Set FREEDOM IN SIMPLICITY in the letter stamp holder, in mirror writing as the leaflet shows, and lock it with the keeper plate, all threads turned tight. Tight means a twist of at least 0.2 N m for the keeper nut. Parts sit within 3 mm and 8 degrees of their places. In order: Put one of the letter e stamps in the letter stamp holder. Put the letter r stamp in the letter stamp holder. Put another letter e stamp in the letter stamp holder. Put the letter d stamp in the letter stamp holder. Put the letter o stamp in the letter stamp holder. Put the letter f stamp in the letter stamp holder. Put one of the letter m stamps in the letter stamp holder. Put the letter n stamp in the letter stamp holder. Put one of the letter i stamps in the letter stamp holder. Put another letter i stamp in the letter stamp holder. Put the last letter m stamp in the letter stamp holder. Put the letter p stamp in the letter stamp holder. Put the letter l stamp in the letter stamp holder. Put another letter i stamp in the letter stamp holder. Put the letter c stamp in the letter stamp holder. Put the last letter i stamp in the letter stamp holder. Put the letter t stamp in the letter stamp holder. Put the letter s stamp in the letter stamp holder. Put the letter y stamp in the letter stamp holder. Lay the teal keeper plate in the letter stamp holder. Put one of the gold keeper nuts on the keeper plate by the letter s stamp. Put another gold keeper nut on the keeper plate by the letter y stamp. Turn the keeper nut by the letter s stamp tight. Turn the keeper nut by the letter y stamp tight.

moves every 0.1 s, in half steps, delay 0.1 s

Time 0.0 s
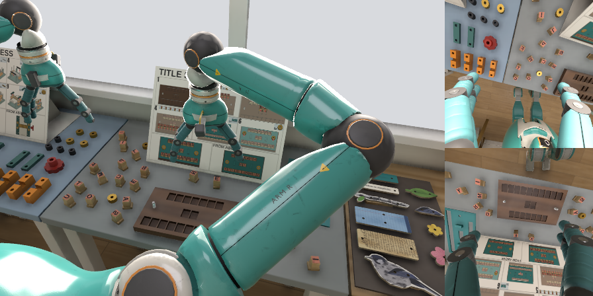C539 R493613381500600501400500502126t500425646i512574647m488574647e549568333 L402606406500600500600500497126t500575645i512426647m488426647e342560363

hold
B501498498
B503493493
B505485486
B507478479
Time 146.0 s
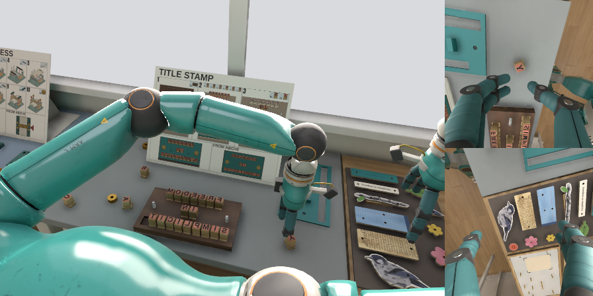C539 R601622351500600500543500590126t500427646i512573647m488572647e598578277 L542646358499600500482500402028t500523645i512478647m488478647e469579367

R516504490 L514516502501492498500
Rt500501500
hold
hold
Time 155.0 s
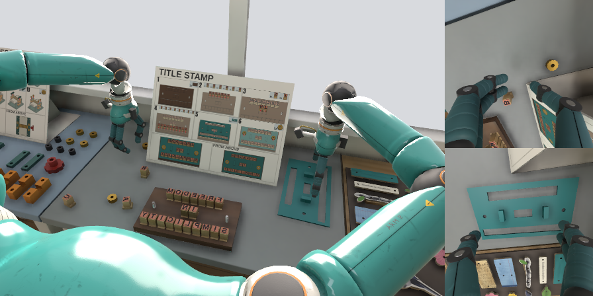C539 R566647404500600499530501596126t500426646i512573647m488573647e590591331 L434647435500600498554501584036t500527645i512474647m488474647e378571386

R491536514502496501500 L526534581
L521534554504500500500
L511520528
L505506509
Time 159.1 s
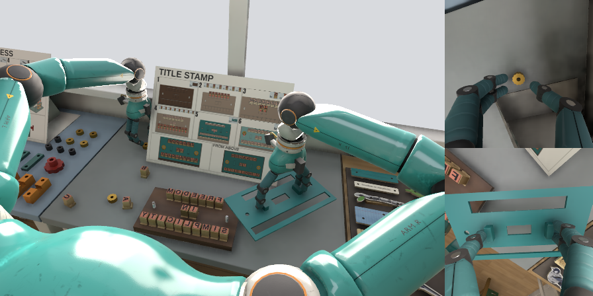C539 R535639376500600501588499548110t500437647i512564648m488564648e592585325 L438654452500600500554500584036t500527645i512474647m488474647e394579394

R400498492500542500500
R401502499499538502500
R402504502499534502500e438492570
R403504504500534500500e430490568
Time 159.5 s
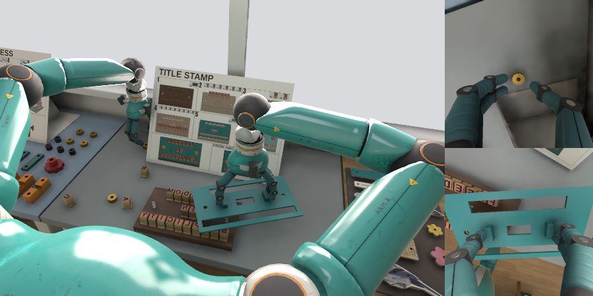C539 R513639374500600500598500519110t500437647i512564648m488564648e582584340 L438654452500600500554500584036t500527645i512474647m488474647e394579394

R400504505500534500500e424492566
R402508506500532500500e422498560
R405510508502532501500e420496552
R424522506502530501500e435502540
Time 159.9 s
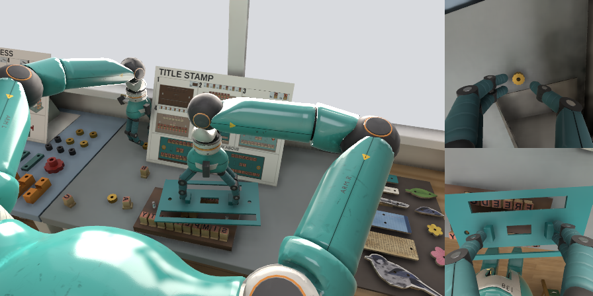C539 R489641375501600500600499491110t500437647i512564648m488564648e561582357 L438654452500600500554500584036t500527645i512474647m488474647e393580394

R446528505502524501500
R472520502499514502500
R491508500499504502500
R500500500
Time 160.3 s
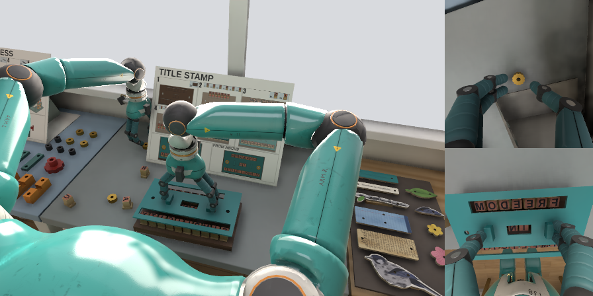C539 R481645376500600500598500479110t500437647i512564648m488564648e555584361 L438654452500600500554500584036t500527645i512474647m488474647e394579394

hold
hold
R500506500
R498510499
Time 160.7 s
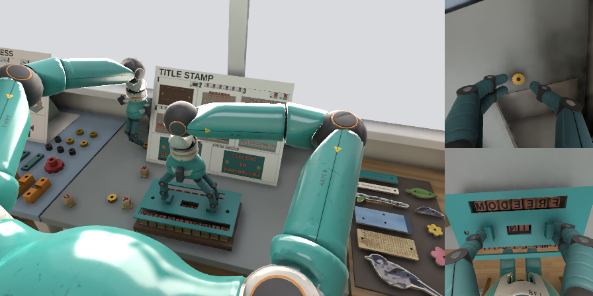C539 R481645376500600500598500480110t500437647i512564648m488564648e555584361 L438654452500600500554500584036t500527645i512474647m488474647e394579394

R498510499
R498508499
R499504497
R498502495498500499500
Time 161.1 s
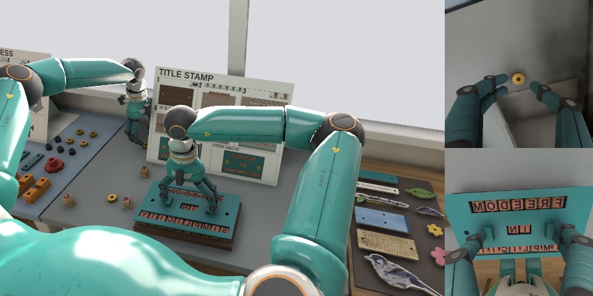C539 R481648376500600500598500480110t500437647i512564648m488564648e555585361 L438654452500600500554500584036t500527645i512474647m488474647e394579394

R500500496
hold
R500498500
R501498503
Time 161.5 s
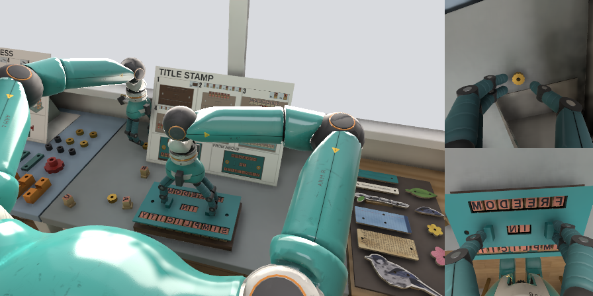C539 R481648375500600499598500480110t500437647i512564648m488564648e554585361 L438654452500600500554500584036t500527645i512474647m488474647e394579394

hold
R499500502
R500502500
R500506500
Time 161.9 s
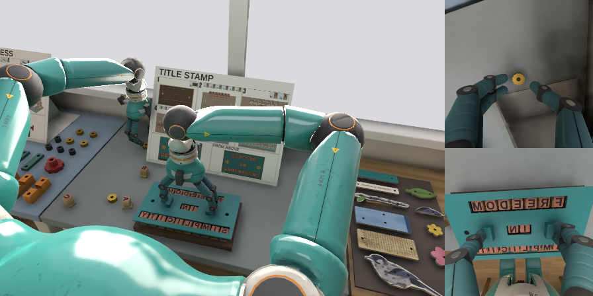C539 R481648376500600499598500480110t500437647i512564648m488564648e554586361 L438654452500600500554500584036t500527645i512474647m488474647e394579394

R500506500
R500508500
L500500500
hold
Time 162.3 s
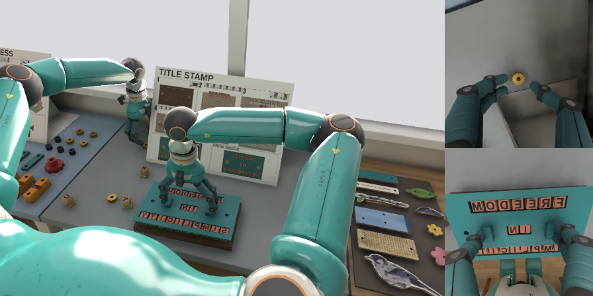C539 R481648376500600500598500480109t500437647i512564648m488564648e555586361 L438654452500600500554500584036t500527645i512474647m488474647e394579394

hold
R502500501
R502496501497500496500
R500496500
R500496500499500497500
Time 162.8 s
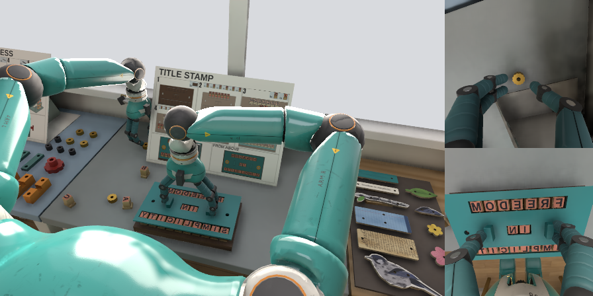C539 R481648376500600499598499480109t500437647i512564648m488564648e555586361 L438654452500600500554500584036t500527645i512474647m488474647e394579394

R500498500
hold
R499502502
R500504500
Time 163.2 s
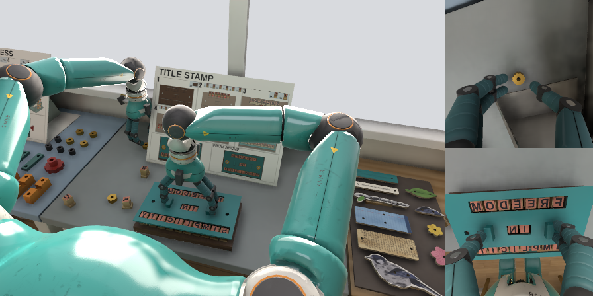C539 R481648376501600498598498480109t500437647i512564648m488564648e554586362 L438654452500600500554500584036t500527645i512474647m488474647e394579394

R500506500
R500506500i500474502m500474502
R500504500
hold
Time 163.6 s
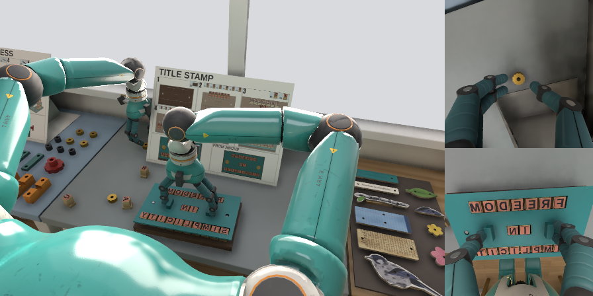C539 R481649376501600498598498480110t500437647i512564648m488564648e554586362 L438654452500600500554500584036t500527645i512474647m488474647e394579394

hold
R500506500
R501512498501500503500
R501514498
R500514500
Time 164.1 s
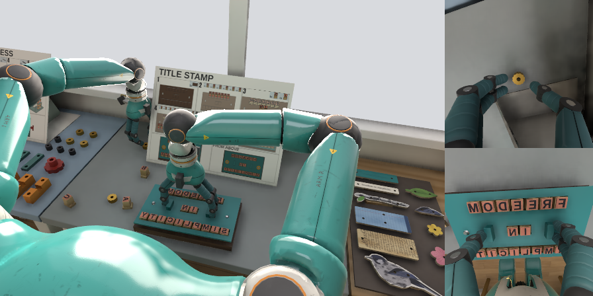C539 R481651376500600499598499480110t500437647i512564648m488564648e554587362 L438654452500600500554500584036t500527645i512474647m488474647e394579394

R500512500
R500510500t500525502i500481502m500481502
R500506500t500508501i500494501m500494501
Rt500499500i500501500m500501500
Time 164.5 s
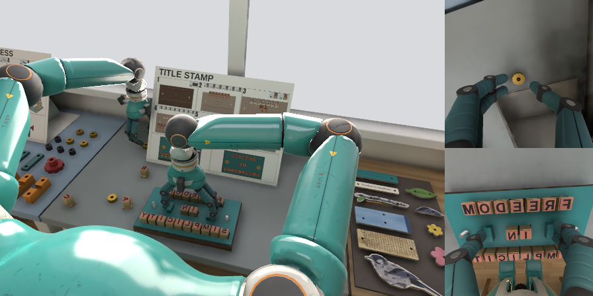C539 R481653376500600499598500480110t500437647i512564648m488564647e555589362 L438654452500600500554500584036t500527645i512474647m488474647e394579394

Rt500498500i500502500m500502500
Rt500497501i500503501m500503501
Rt500497501i500503501m500503501
Rt500498500m500501500
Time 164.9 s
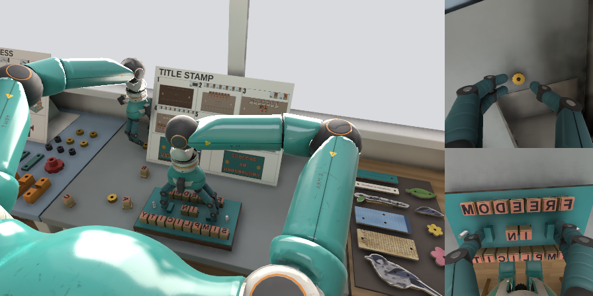C539 R481654376500600499598500480117t500433647i512568648m488568648e555589362 L438654452500600500554500584036t500527645i512474647m488474647e394579394

Rt500496499i500500499
Ri500500499m500500499
Rm500502499
hold
Ri500501499
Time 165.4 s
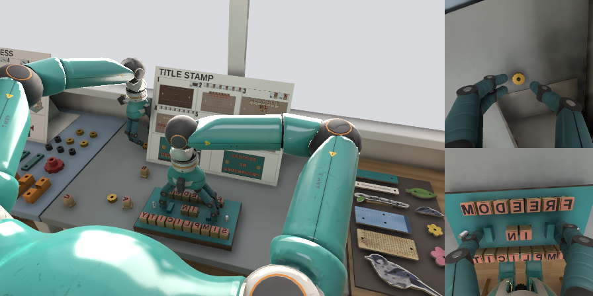C539 R481654376500600499598500480123t500429646i512569647m488569647e555589362 L438654452500600500554500584036t500527645i512474647m488474647e394579394

hold
R500496500
R503470499500492500500
R511444501500480500500
R538440500500458500500
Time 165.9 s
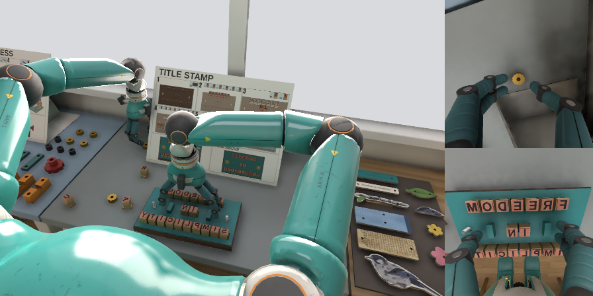C539 R481649376500600499599500484123t500429646i512569647m488570647e555588362 L438654452500600500554500584036t500527645i512474647m488474647e394579394

R569452500500440500500t500504500i500496500m500496500e560478462
R598466500499434502500t500512500i500488500m500489500
R614472499499434502500i500488500m500489500
R620480500500436500500t500509500i500488500m500489500
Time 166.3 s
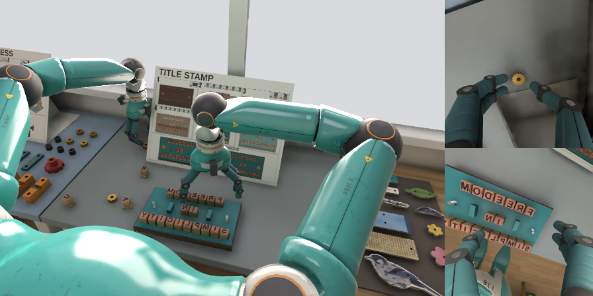C539 R498639376500600500596500528109t500436646i512562647m488562647e567584354 L438654452500600500554500584036t500527645i512474647m488474647e393579394

R622486500500436500500t500506500i500488500m500489500
R622490500498438499500t500504499i500488500m500489500e574502415
R622492500498440499500t500505499i500488500m500489500e560496416
R622496500500440500500t500507500i500488500m500489500
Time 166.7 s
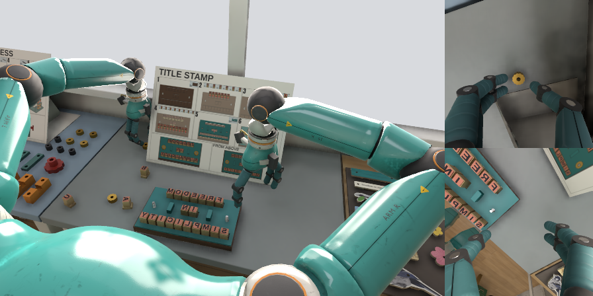C539 R529636376500600500569501572085t500445646i512546647m488548647e589585331 L438654452500600500554500584036t500527645i512474647m488474647e393579394

R622500500500438500500t500508500i500488500m500489500
R620504500501434498500t500509500i500488500m500488500
R613510501501430498500t500509500i500488500m500488500
R589518500500430500500t500509500i500488500m500488500
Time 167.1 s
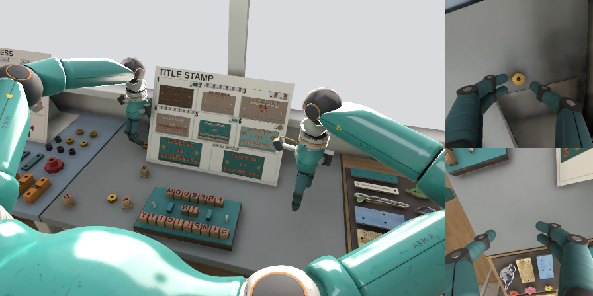C539 R552637377500600500533500594065t500453646i512534647m488537647e596586318 L438654452500600500554500584036t500527645i512474647m488474647e393579394

R562522501500434500500t500509500i500495500m500488500
R532514502501458498500t500511500i500495500m500494500
Rt500512500i500496500m500495500
R500500500t500512500
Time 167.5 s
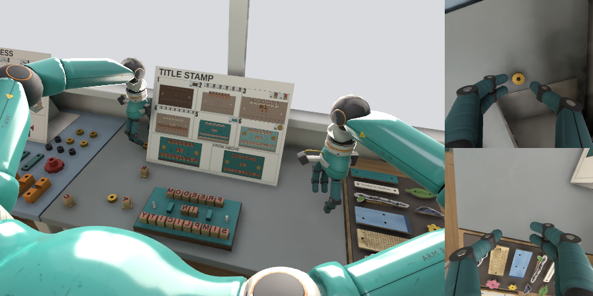C539 R564640377500600500495500600041t500467646i512525647m488525647e599587310 L438654452500600500554500584036t500527645i512474647m488474647e393579394

Rt500503499i500496499m500495499
Rt500512496i500489497m500489497
Rt500504499i500497499m500497499 L500502500t500499500m500502499
Rt500511497i500494498m500494498 L502514501i500501500m500501499
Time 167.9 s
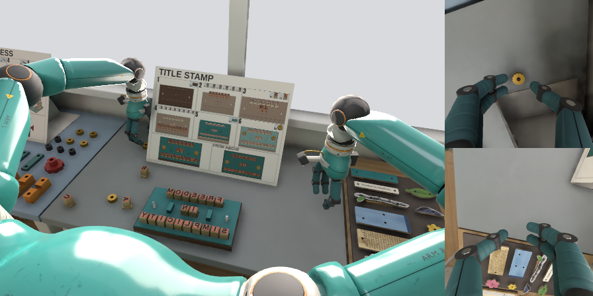C539 R564640377500600500495500600025t500476644i512518645m488518645e598587310 L438654452500600500554500584036t500527645i512474647m488474647e393579394

Rt500498501i500504501m500504501 L504526500500498500500i500501500
Rt500497502i500506502m500506502 L504530500t500497499i500503499m500503499
Ri500506502m500506502 L501526498t500498500i500503500m500502500
L500518500t500497500i500502500m500501500
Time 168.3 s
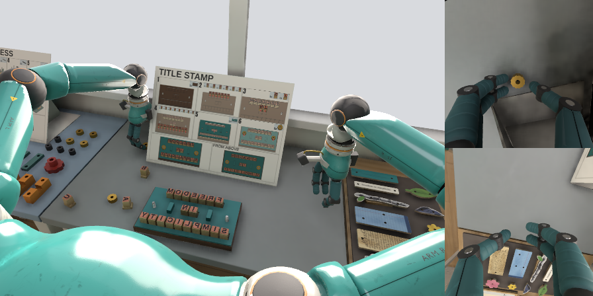C539 R564640377500600500495500600027t500477645i512521646m488521646e598587310 L439660452500600500553500585032t500525645i512476646m488476646e394582394

L499514502t500495499i500503500m500503500
Lt500499500i500501500m500500501
Lt500501500
Lt500498501i500503501m500503501
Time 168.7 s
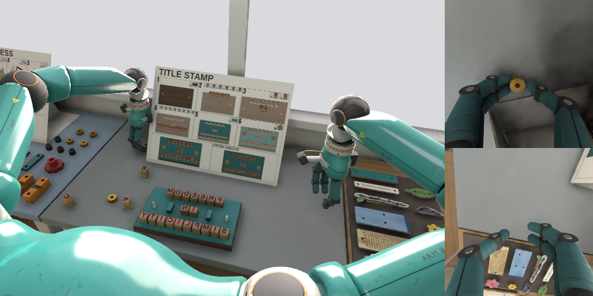C539 R564640377500600500495500600030t500476646i512523647m488522647e598587310 L439662452500600500553500585027t500522645i512478646m488478646e394583395

Lt500496500i500504500m500504500
Lt500496500i500505500m500505500
L500502500t500495500i500505500m500506500
Lt500496500i500505500m500505500
Lt500498499i500502499m500501499
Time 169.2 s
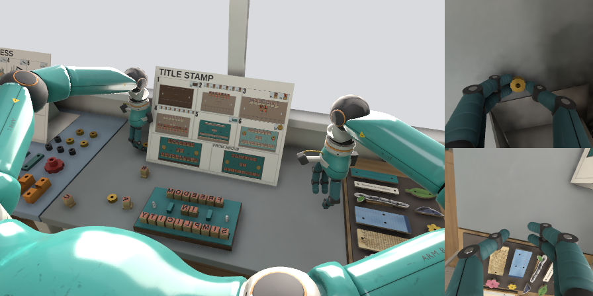C539 R564640377500600500495500600030t500476646i512523647m488522647e598587310 L439662452500600500553500585020t500519645i512482647m488482647e394583395

L500502500t500496498i500503498m500503498
hold
Lt500495498i500504499m500504499
Lt500495499
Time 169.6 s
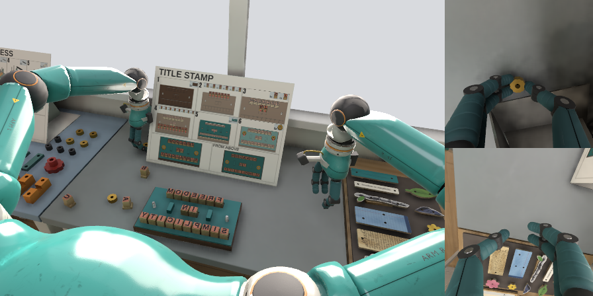C539 R564640377500600500495500600030t500476646i512523647m488522647e598587310 L439662452500600500553500585017t500517645i512483646m488483646e394583395

hold
hold
hold
L495466496
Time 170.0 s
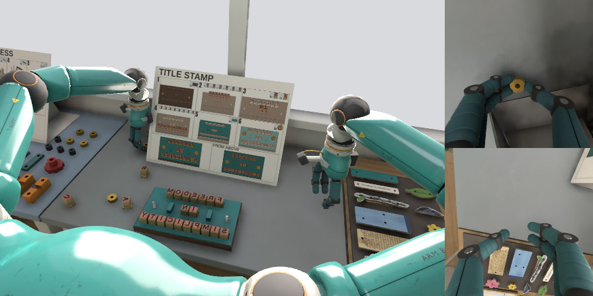C539 R564640377500600500495500600030t500476646i512523647m488522647e598587310 L439662452500600500553500585016t500517645i512483646m488483646e394583395

L490432484
L485422453
L488434419498500499500
L513454402495500493500e448454466
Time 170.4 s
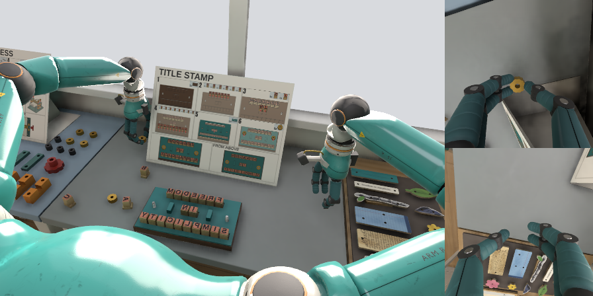C539 R564640377500600500495500600030t500476646i512523647m488522647e598587310 L437651447500600501553500585016t500517645i512483646m488483646e388576391

L546474400491500487500e471468477
L570486405491500487500
L583492409492500489500
L588496413492500489500
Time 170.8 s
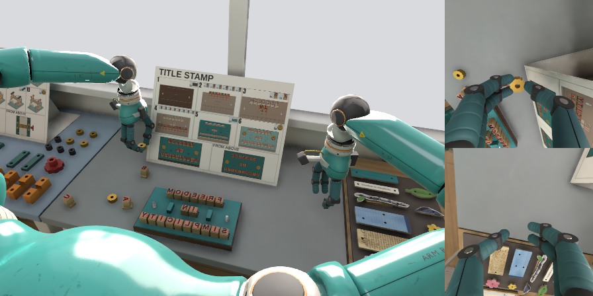C539 R564640377500600500495500600030t500476646i512523647m488522647e598587310 L445643425507600496553499585016t500517645i512483646m488483646e381568386

L589496416494500490500e538484505
L590498419495500493500
L592498420495500493500
L593500420495500491500
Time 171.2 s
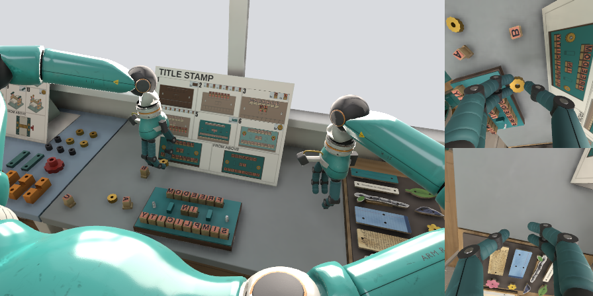C539 R563640377501600500495500600030t500476646i512523647m488522647e598587310 L464643406513599492553500585016t500517645i512483646m488483646e388565387

L593502420495500491500e568488506
L593504420495500493500e574486502
L592506420496502494500
L591508421
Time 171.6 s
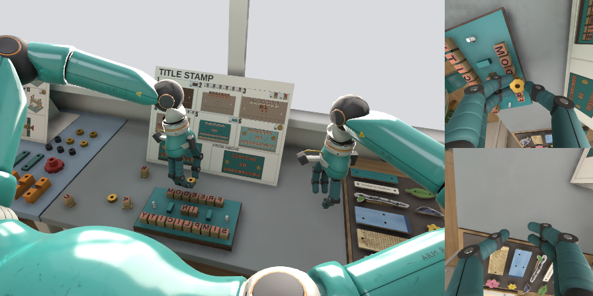C539 R564640377501600500495500600030t500476646i512523647m488522647e598587310 L487643386518598488553500585016t500517645i512483646m488483646e408562388

L586510426499500497500
L567518443
L544524463
L519516483
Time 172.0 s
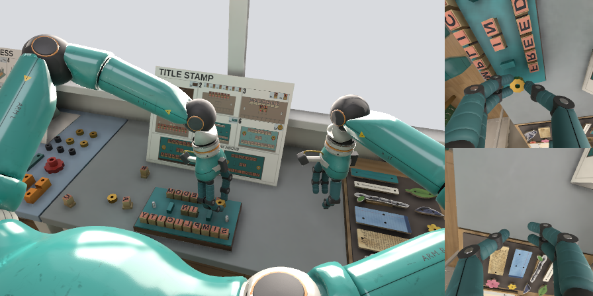C539 R564640377501600500495500600030t500476646i512523647m488522647e598587310 L504647372519597488553500585016t500517645i512483646m488483646e424562387

hold
hold
hold
L499508502498500499500
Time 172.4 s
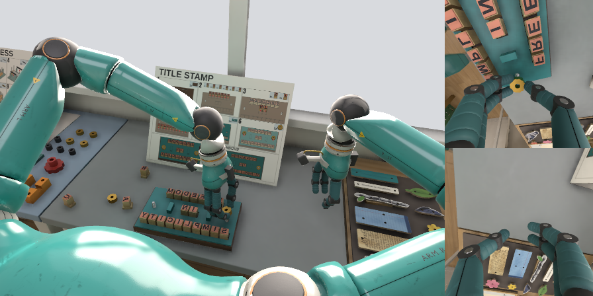C539 R563640377500600500495500600030t500476646i512523647m488522647e598587310 L505648370520597488553500585016t500517645i512483646m488483646e425562387

L497516501496500498500
L497516501
L500510500
L504504497
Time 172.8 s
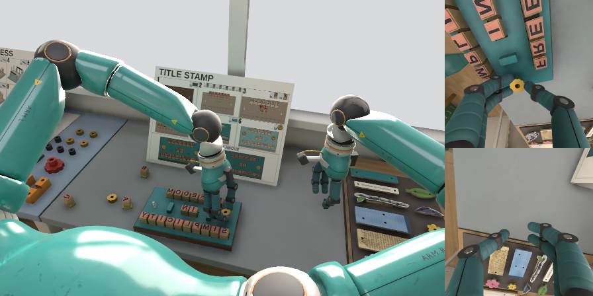C539 R564640377500600500495500600030t500476646i512523647m488522647e598587310 L505650371521597486553501585016t500517645i512483646m488483646e424564388

L506502496501500503500
L506502496507500512500
L506502496514500522500
L506502496517500526500e564474464
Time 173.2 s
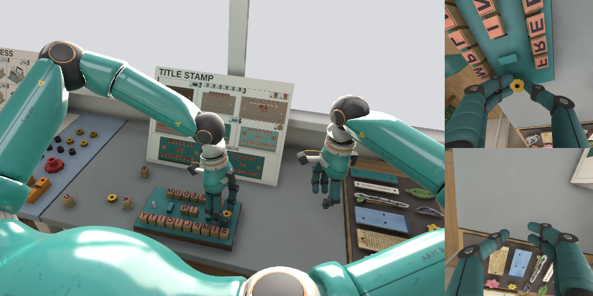C539 R563640377501600500495500600030t500476646i512523647m488522647e598587310 L506651370514598490553501585016t500517645i512483646m488483646e431563385

L506504496515500525500
L504502497510500516500
hold
L500500500
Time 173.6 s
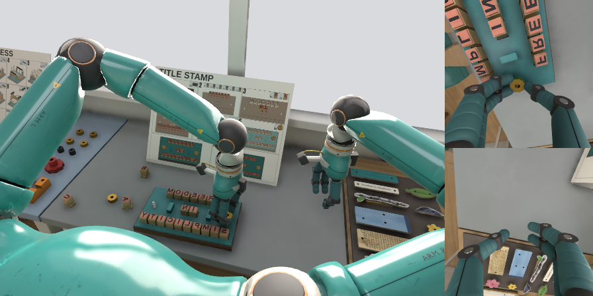C539 R564640377500600500495500600030t500476646i512523647m488522647e598587310 L506652370500600499553501585016t500517645i512483646m488483646e440560380

hold
hold
L500504500
L500506500503500499500
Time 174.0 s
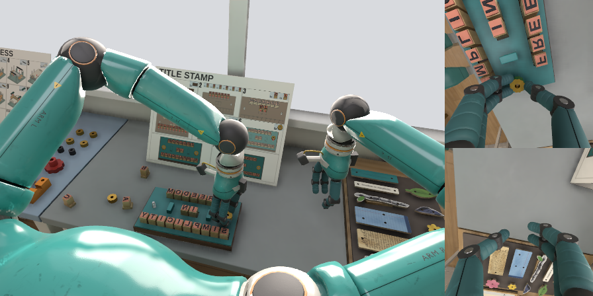C539 R564640377500600500495500600030t500476646i512523647m488522647e598587310 L506652370500600499553501585016t500517645i512483646m488483646e440560380

L500506500
L501504498t500496499i500503499m500502500
Lt500499500i500501500m500501500
Lt500501500i500499500m500499500
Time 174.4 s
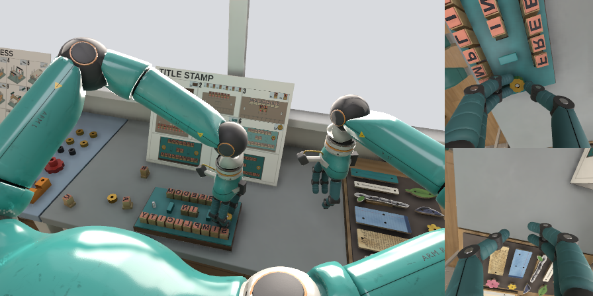C539 R563640377500600500495500600030t500476646i512523647m488522647e598587310 L506653370500600500553500585017t500517645i512483647m488483646e440560380

Lt500502500i500498500m500498500
Lt500504500i500496500m500496500
L500500500t500505500i500496500m500495500
Lt500505500i500495500m500493500
Li500497500m500493501
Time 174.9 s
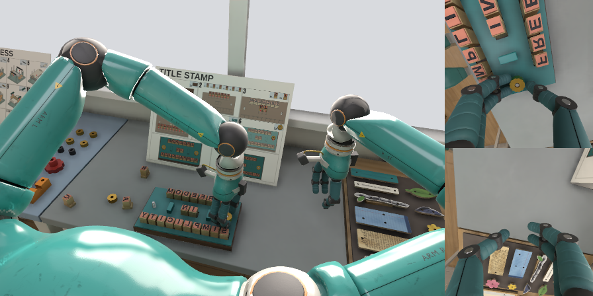C539 R564640377500600500495500600030t500476646i512523647m488522647e599587310 L506653370500600500553500585024t500521645i512479647m488481646e440560380

Li500499500m500493501
Lm500494501
Lm500494501
Lm500494501
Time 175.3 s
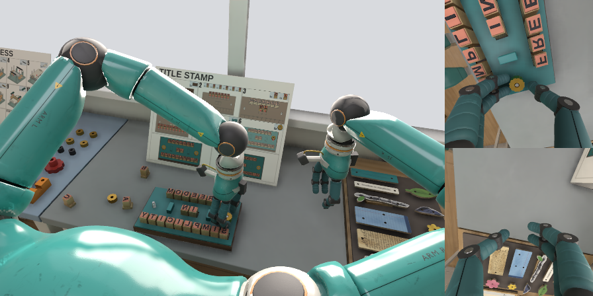C539 R564640377500600500495500600030t500476646i512523647m488522647e598587310 L506653370500600500553500585029t500524645i512477647m488478646e440560380

Lm500494501
Lm500494501
Lm500494501
R494500499500496500500 L498498499t500503500i500497500m500490501
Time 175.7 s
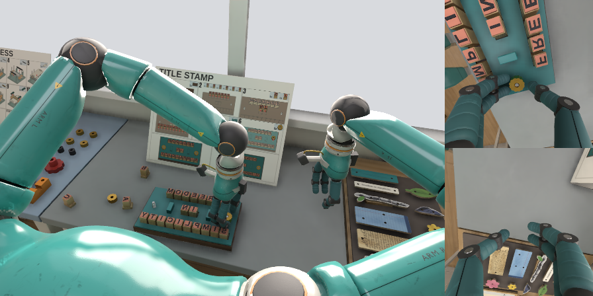C539 R564640377500600500495500600030t500476646i512523647m488522647e598587310 L506653370500600500553500585029t500524645i512477647m488477646e440560380

R470500497500480500500 L488474501502494501500
R441500494500464500500e493500523 L476450504502486501500t500503500m500490501
R413498492500458500500e488500539 L441456516500476500500m500497500
R398498491500460500500e480502555 L407476527498470499500m500504500e405478517
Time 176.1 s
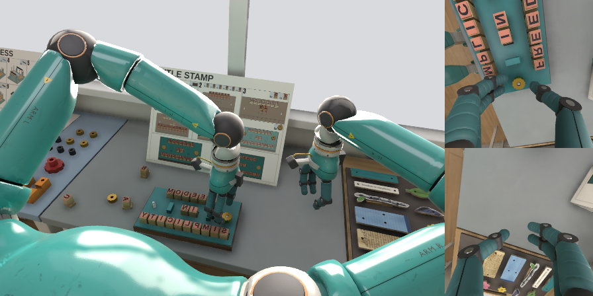C539 R552640375500600501473500596030t500476646i512523647m488522647e597587316 L500646371500600500544500590039t500527645i512474647m488468647e433554379

R392500490500462500500e474504563 L392490531500470500500m500506500e390494525
R392500489497464501500e468506571 L390496532500474500500e390496516
R392500489499464502500e459506576 L391500530499476502500e391502510
R392506489500464500500e451508579 L391504530499476502500e387518510
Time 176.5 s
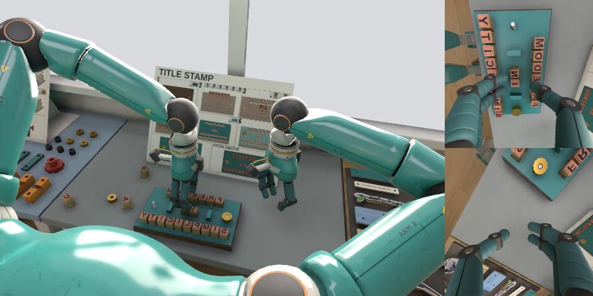C539 R531640373500600500450500587030t500476646i512523647m488522647e592588327 L479644377501600500526500596036t500527645i512474647m488473647e414553383

R396512490500462500500e448510577 L390508532499476502500
R404518492499460502500e444516571 L390510532500478500500
R430528493499464502500e455520552 L391512530499476502500e383532484
R460532496500472500500 L391514528501476503500e386542479
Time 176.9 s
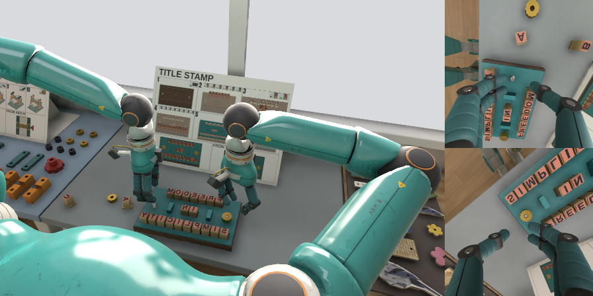C539 R508644371500600500425500566030t500476646i512523647m488523647e578591346 L452646385501600500506500600036t500527645i512474647m488473647e382559381

R481522498500484500500 L391520530501474503500e396540468
L398524529499472502500e407532462
L421532522500474500500
L447534514502476501500
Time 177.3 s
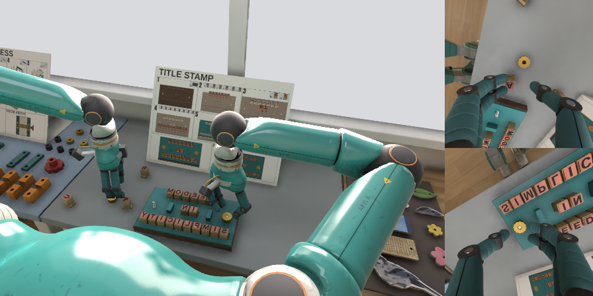C539 R505646370501600501421500561030t500476646i512523647m488523647e577593348 L432650390501600500488500599036t500527645i512474647m488473647e365565375

L472522507501484503500
L492506503
hold
hold
L500514500t500499500i500501500m500502500
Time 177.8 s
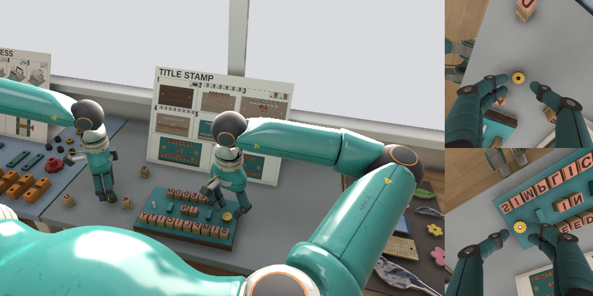C539 R505647370500600500421500561030t500476646i512523647m488523647e577593348 L427654392500600500479500598036t500527645i512474647m488473647e359569373

L500528500
R500502500 L500530500t500496499i500503499m500504499
L500526500t500498500i500503500m500502500
L502518501t500497499i500503499m500503499
